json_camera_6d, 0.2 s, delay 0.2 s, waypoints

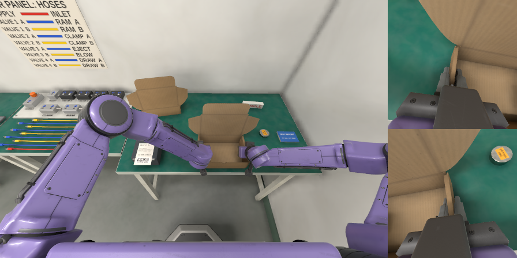R 251 102 772, 0 -1 100, 100 0 0, 13. L 27 96 766, 2 -3 100, 100 0 -2, 17. Base. Head 0 52. Camera 699, 0 -62 -79
{"right": {"position": [0.251, 0.102, 0.772], "rotation": [0.004, -1.000, -0.013, 1.000, 0.004, 0.002], "gripper": 0.013}, "left": {"position": [0.027, 0.096, 0.766], "rotation": [0.003, -1.000, -0.028, 1.000, 0.003, -0.016], "gripper": 0.017}, "base": [0.000, 0.000, 0.000], "head": [-0.001, 0.906]}

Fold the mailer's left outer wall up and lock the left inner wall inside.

{"right": {"position": [0.253, 0.103, 0.776], "rotation": [0.006, -0.999, -0.033, 1.000, 0.006, -0.003], "gripper": 0.000}, "left": {"position": [0.027, 0.103, 0.779], "rotation": [0.009, -0.999, -0.030, 1.000, 0.009, -0.006], "gripper": 0.016}, "base": [0.000, 0.000, 0.000], "head": [-0.002, 0.904]}
